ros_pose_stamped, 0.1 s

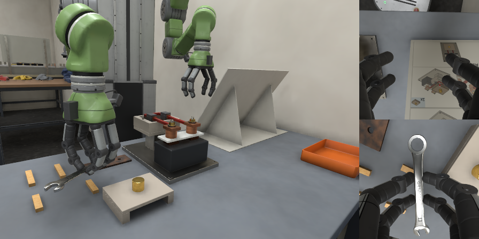R 505 -223 63, 0 0 -100, 77 64 0, 7, tips 18 -12 146, 18 11 146, -18 12 146, -18 -12 146. L 259 179 169, 0 0 -100, -20 98 0, 71, tips 18 44 147, 18 -43 146, -18 -44 147, -18 44 146. Base. Camera 948 -262 271, -86 45 -25, 46 89 5
right_pose: {position: {x: 0.5047, y: -0.2228, z: 0.0632}, orientation: {x: 0.423, y: 0.906, z: 0.000, w: 0.001}}
right_gripper: {position: 0.0074}
right_thumb: {thumb_x: 0.0185, thumb_y: -0.0120, thumb_z: 0.1460}
right_index: {index_x: 0.0184, index_y: 0.0115, index_z: 0.1457}
right_middle: {middle_x: -0.0184, middle_y: 0.0119, middle_z: 0.1458}
right_ring: {ring_x: -0.0184, ring_y: -0.0123, ring_z: 0.1457}
left_pose: {position: {x: 0.2589, y: 0.1786, z: 0.1691}, orientation: {x: 0.101, y: -0.995, z: 0.001, w: 0.001}}
left_gripper: {position: 0.0713}
left_thumb: {thumb_x: 0.0184, thumb_y: 0.0438, thumb_z: 0.1466}
left_index: {index_x: 0.0184, index_y: -0.0435, index_z: 0.1465}
left_middle: {middle_x: -0.0184, middle_y: -0.0438, middle_z: 0.1465}
left_ring: {ring_x: -0.0184, ring_y: 0.0436, ring_z: 0.1465}
base: {forward: 0.0000, left: 0.0000, turn_left: 0.000}

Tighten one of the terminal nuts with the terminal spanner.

right_pose: {position: {x: 0.5067, y: -0.2062, z: 0.0724}, orientation: {x: 0.313, y: 0.950, z: 0.000, w: 0.001}}
right_gripper: {position: 0.0000}
right_thumb: {thumb_x: 0.0184, thumb_y: 0.0001, thumb_z: 0.1406}
right_index: {index_x: 0.0184, index_y: -0.0060, index_z: 0.1372}
right_middle: {middle_x: -0.0184, middle_y: -0.0052, middle_z: 0.1385}
right_ring: {ring_x: -0.0184, ring_y: 0.0059, ring_z: 0.1373}
left_pose: {position: {x: 0.2589, y: 0.1784, z: 0.1692}, orientation: {x: 0.101, y: -0.995, z: 0.001, w: 0.001}}
left_gripper: {position: 0.0720}
left_thumb: {thumb_x: 0.0184, thumb_y: 0.0440, thumb_z: 0.1466}
left_index: {index_x: 0.0184, index_y: -0.0437, index_z: 0.1465}
left_middle: {middle_x: -0.0184, middle_y: -0.0436, middle_z: 0.1465}
left_ring: {ring_x: -0.0184, ring_y: 0.0439, ring_z: 0.1465}
base: {forward: 0.0001, left: 0.0000, turn_left: 0.000}
